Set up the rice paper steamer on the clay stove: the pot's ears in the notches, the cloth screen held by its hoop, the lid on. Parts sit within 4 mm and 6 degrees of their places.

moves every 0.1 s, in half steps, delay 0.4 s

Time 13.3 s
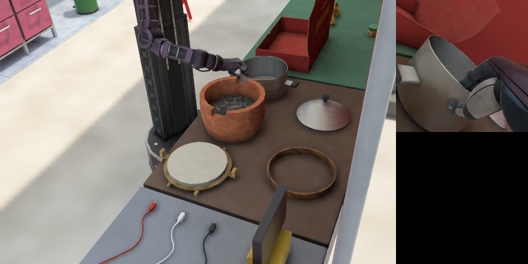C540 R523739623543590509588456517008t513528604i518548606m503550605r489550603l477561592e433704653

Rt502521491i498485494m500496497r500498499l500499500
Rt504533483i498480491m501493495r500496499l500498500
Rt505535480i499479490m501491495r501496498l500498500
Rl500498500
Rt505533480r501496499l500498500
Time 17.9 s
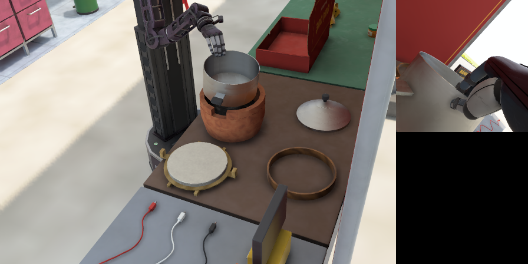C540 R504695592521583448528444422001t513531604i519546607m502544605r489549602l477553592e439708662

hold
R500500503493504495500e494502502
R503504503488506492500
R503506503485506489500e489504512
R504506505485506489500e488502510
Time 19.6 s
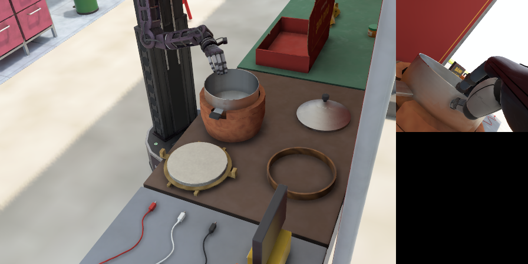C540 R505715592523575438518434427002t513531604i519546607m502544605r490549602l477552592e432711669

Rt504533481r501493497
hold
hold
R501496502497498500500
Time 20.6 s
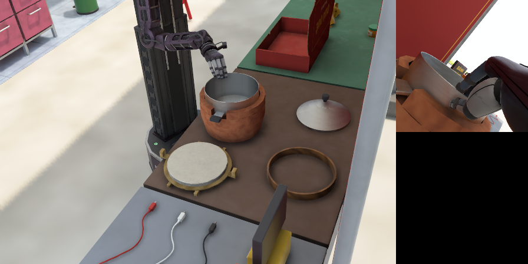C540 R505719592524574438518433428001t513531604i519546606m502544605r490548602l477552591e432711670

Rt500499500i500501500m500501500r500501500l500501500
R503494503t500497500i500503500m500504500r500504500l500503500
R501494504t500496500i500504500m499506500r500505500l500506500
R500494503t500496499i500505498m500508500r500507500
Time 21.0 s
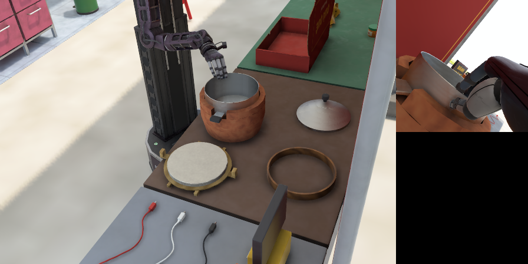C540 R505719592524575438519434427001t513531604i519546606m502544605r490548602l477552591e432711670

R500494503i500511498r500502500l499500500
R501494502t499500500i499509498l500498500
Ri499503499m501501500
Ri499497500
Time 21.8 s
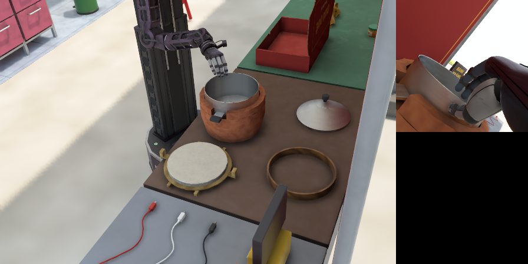C540 R505717592524574438519433428017t512525604i518556605m503553605r490554602l477555591e432711669

hold
R501500502
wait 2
R501478502t500494500i500506500m500506500r500506500l500506500
R500454500
R497440497500498500500
R492438494501496502500e490488464
R482430481501492502500e476478447
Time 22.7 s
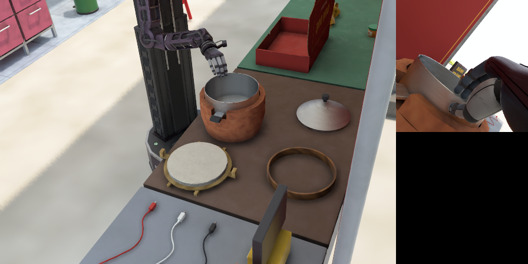C540 R505717592524574438519433428014t512526604i518553605m503553605r490553602l477555591e432711670

R470424468504488502500e465470433
R461420457505486503500e454458421
R458418454507484505500
R457418452507482505500
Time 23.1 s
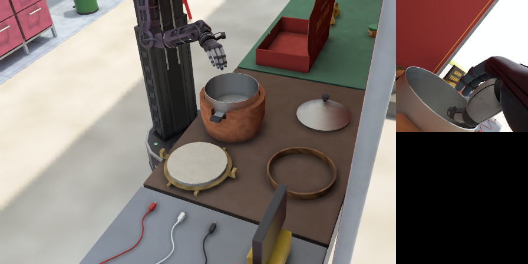C540 R504706591525575438520434428026t512520604i518558605m503559605r490559602l477561591e431710665

R458420457505482503500
R466436466504486502500
R477454475504490502500
R488474486
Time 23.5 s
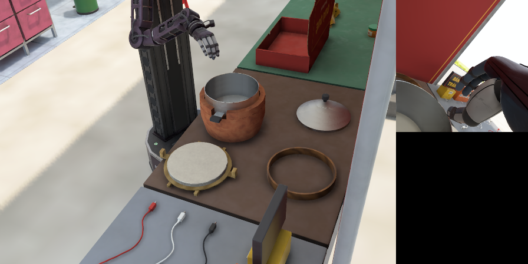C540 R497690583529578444528437428026t512520604i518559605m503559605r490559602l477561591e422702649

R497490497
hold
hold
B500499500
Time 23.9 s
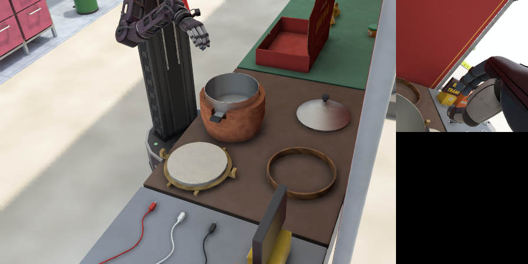C540 R489677575533580450537440429026t512520604i518559605m503559605r490559602l477561591e413690638

B502494498
B505484494
B509471489
B512461486
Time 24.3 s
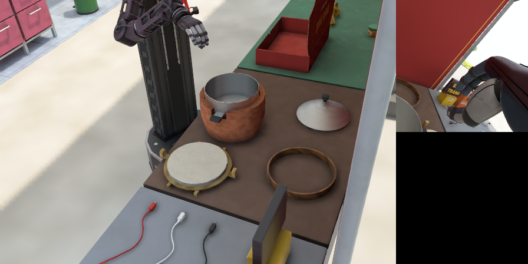C540 R489676574533580450538441429026t512520604i518559605m503559605r490559602l477561591e413689637

B515453483
B516448482
B517445480
B516447481
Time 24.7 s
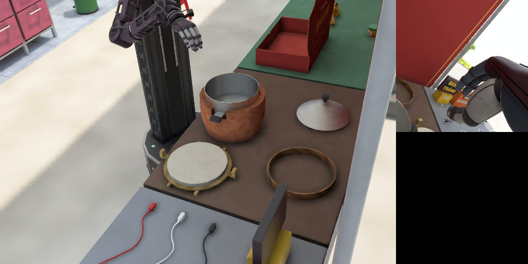C540 R482675567531580449536440428026t512520604i518559605m503559605r490559602l477561591e408689632

B515452482
B513458485
B510467488
B506478492
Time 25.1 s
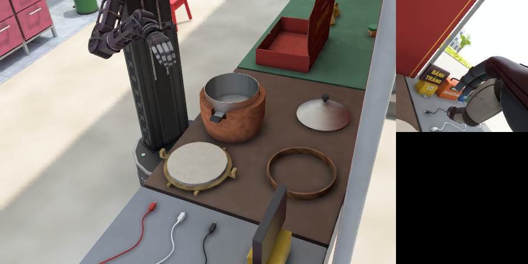C540 R460676544529580448532441426026t512520604i518559605m503559605r490559602l477561591e391689615

B503490496
hold
hold
hold
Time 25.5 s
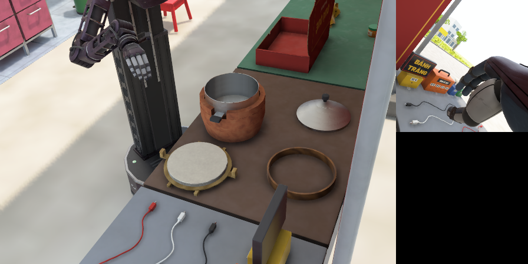C540 R444676529527580447529441425026t512520604i518559605m503559605r490559602l477561591e377689601

hold
hold
hold
hold
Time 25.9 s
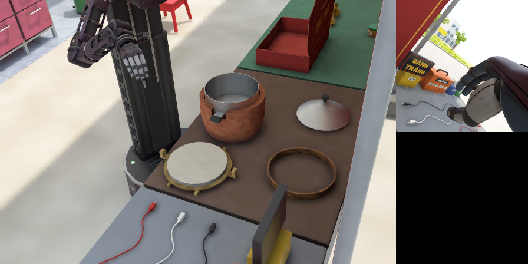C540 R443675529526580446529440425026t512520604i518559605m503559605r490559602l477561591e375689600

R505518488501492502500
R508538469504484505500
R511558451506476508500
R516570445509470508500
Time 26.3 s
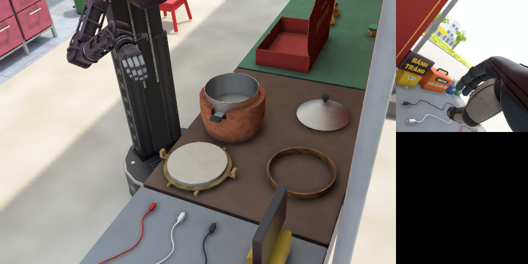C540 R442676528526580447528441425026t512520604i518559605m503559605r490559602l477561591e375689600

R518578440509466508500
R516580445508466506500
R508586467506468508500
R503590495505470509500
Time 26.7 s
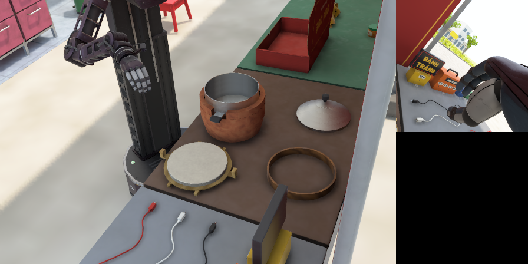C540 R444683523529583452538444427026t512520604i518559605m503559605r490559602l477561591e373687598

R498592520504472507500
R497592537504476507500
R496592545504478507500
R497592547504476507500
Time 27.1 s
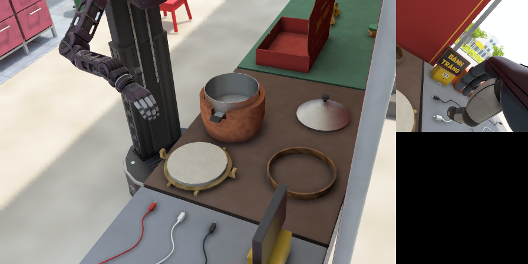C540 R447703512534588467560452436026t512520604i518559605m503559605r490559602l477561591e373678591

R499590545504476507500
R499584543504478507500
R500570537502482506500
R499552527501486504500
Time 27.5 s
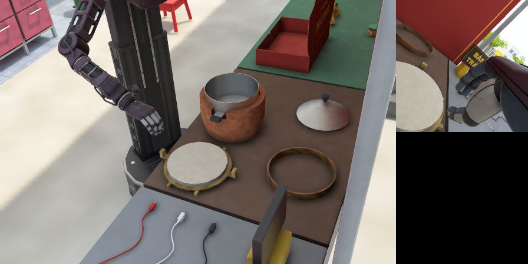C540 R446723520535590475573457447026t512520604i518559605m503559605r490559602l477561591e373678591

R500526516
hold
hold
hold
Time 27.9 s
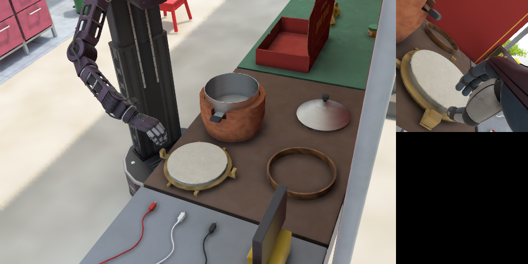C540 R446739528534592482582462457026t512520604i518559605m503559605r490559602l477561591e377686596

hold
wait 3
R502514496
R504532492
R505540496
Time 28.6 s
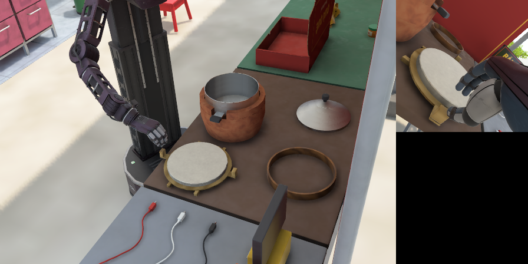C540 R446742529534593483583462459026t512520604i518559605m503559605r490559602l477561591e378688597

R503540500500500503500
R501534502
R500526503
R500514503500500500500
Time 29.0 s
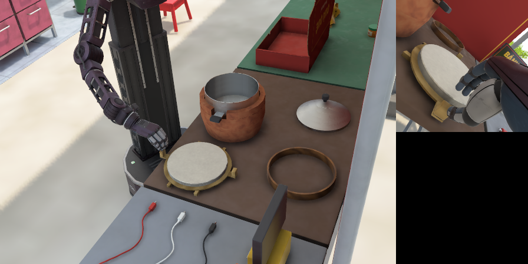C540 R446746527534593483583462459026t512520604i518559605m503559605r490559602l477561591e382690597

hold
hold
hold
Rt500504500i500496500m500496500r500495500l500495500
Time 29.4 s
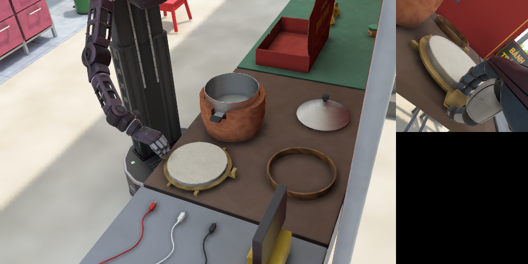C540 R446752528533593483583463459026t512520604i518559605m503559605r490559602l477561591e389692597

hold
Rt500504500i500495500m500496500r500495500l500495500
Rt500504500i500495500m500496500r500495500l500495500
Ri500495500m500496500r500495500l500496500
Rt500503500i500495500m500496500r500495500l500496500
Rt500499500m500496500r500495500l500496500
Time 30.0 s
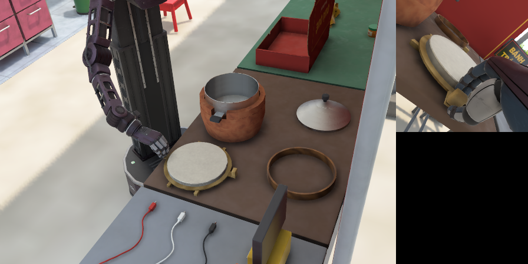C540 R446753527533593483583463459021t512523604i518556605m503556605r490556602l477557592e389692597

Rt500501500i500499500m500501500r500496500l500495500
Rt501508498i500496498m500499499
Rt502516495i500493497m500498498
Rt502518493i499491496m500496498
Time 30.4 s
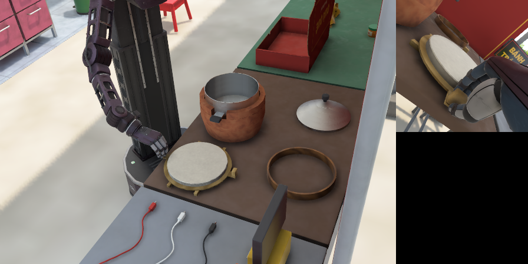C540 R446753527533593483583463459014t512525604i518551606m503552605r490550602l477552592e389692597

Rt502516494
Ri499489496m500495498r500499500
Rt502514495
hold
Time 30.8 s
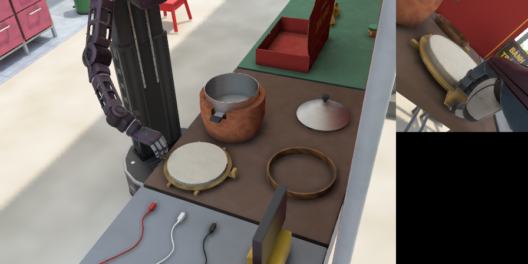C540 R446753527533593484583463459011t513528604i518551605m503552605r490546602l477547592e389692597

hold
R499480498
R496458495
R491440486
R486426480
R486410478
R487400482
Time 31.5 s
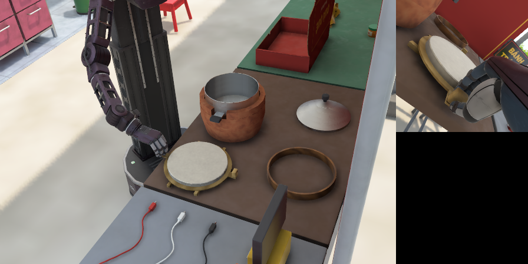C540 R446752527533593484583463459011t513528603i517551605m503552605r490545602l477547591e388692597

R491394486e452446478
R492394491500500500500t501513496m501493498e457442476
R495392491
R496392495
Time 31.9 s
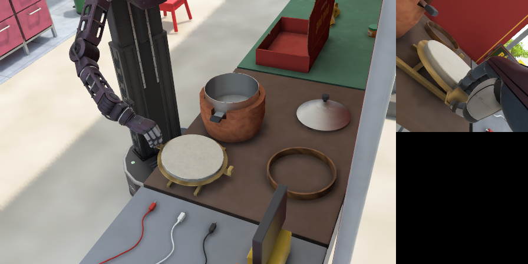C540 R443734523533593484583463459011t513529603i517552605m503552605r490545602l477547591e380686594

R505398509
R518410527500500500500
R536444556
R551478580
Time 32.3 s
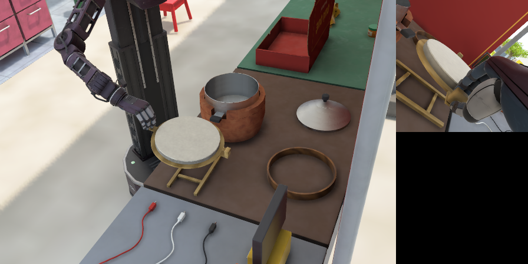C540 R442712520532593484583464458011t512528604i517551605m504552606r490545602l477547591e371674589

R559498592
R562502595
R562504595
R560504596502500499500
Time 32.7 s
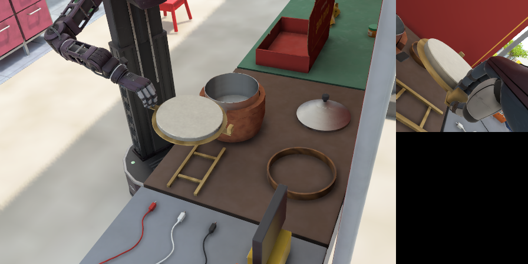C540 R446697527531593483584464458011t512528604i517551605m504552606r490545602l477547591e365666588

R560502593
R559502592
R559502592
R559504592
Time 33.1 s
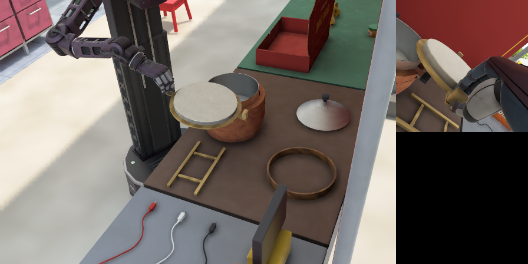C540 R459698546532593483584464458011t512528604i517551605m504552606r490545602l477547591e365669590

R559504592
R556504589
R546502573499500498500
R535500554m500493496
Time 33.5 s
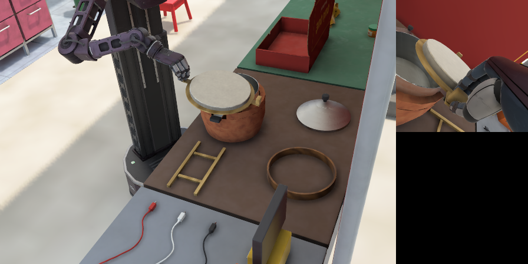C540 R472699565532593484583464458011t512528604i517551605m504552606r490545602l477547591e372679592

R519500529
hold
R500500503
hold
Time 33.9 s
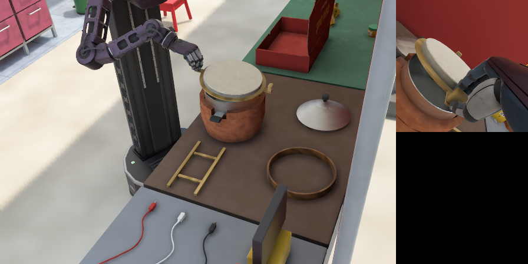C540 R482700582532593483583464458011t512528604i517551605m504552606r490545602l477547591e384690596

hold
hold
R503500503
hold
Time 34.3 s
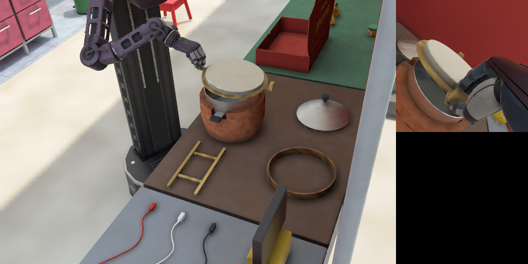C540 R484700584532593483583464458011t512528604i517551605m503552605r490545602l477547591e387692597

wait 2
R497514500499502498500
R495530494500502497500
R496534495
R497530500
R495522504
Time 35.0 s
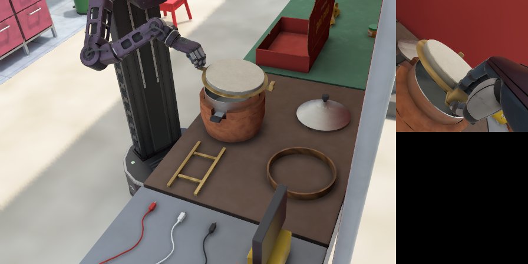C540 R484700584532593484583464458011t512528604i517551605m503552605r490545602l477547591e388692597

R492516506
R491512508499500498500
R491512508497500497500
R494516505496502493500
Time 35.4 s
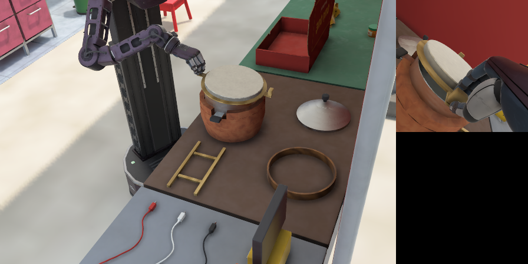C540 R483706583533593484583463457011t512528604i517551605m503552605r490545602l477547591e385693600

R495520504496502493500
R498520504495500491500
R500520503495500491500
R500520503496500493500
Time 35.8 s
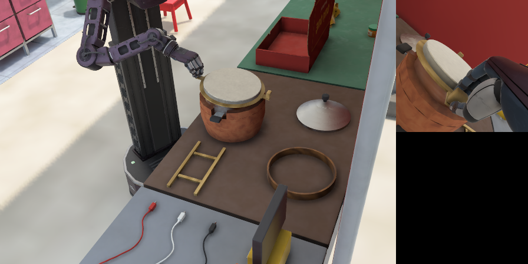C540 R481709584533593483582463457011t512528604i517551605m503552605r490545602l477547591e382694602

R500518506498500494500
hold
hold
hold
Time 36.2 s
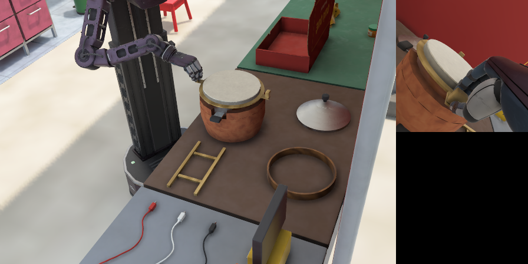C540 R480714584539590480580456458011t512528604i517551605m503552605r490545602l477547591e379697607

hold
hold
R502498499499500498500
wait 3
Rt501507498i500494498m500496498
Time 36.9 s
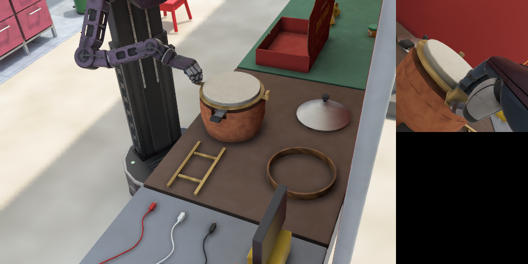C540 R480716585541589479579454458011t512528604i517551605m503552605r490545602l477547591e378698609

Rt501500500i500500501m500499500
Rt500498500i500502500m500502500r500502500l500502500
Rt500496500i500504500m500504500r500505500l500505500
Rt500494500i500507499m500506499r500513500l500511500
